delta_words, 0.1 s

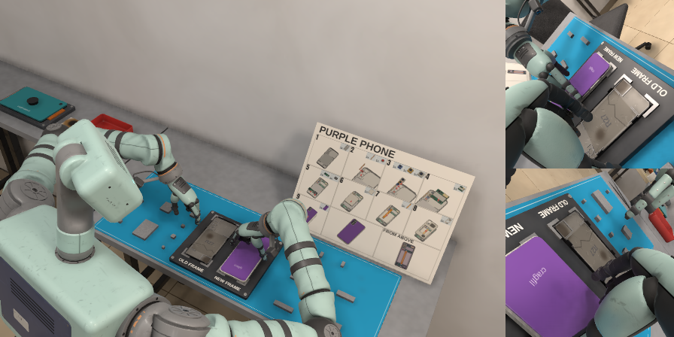R 32 1016 844, 1 100 3, -87 -1 49, 58, tips 12 -9 104, 13 87 104, 5 36 62. L -132 968 912, 0 100 0, -87 0 49, 35, tips 13 -7 104, 13 -72 105, 5 -36 63. Base. Camera 1053, 3 66 75, 100 -4 0

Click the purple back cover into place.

R up 4 tipaway 0 close 1t500500501i500500500m500500500 L right 0 tipaway 0 open 1t500501500i500500500m500500500 B500500500
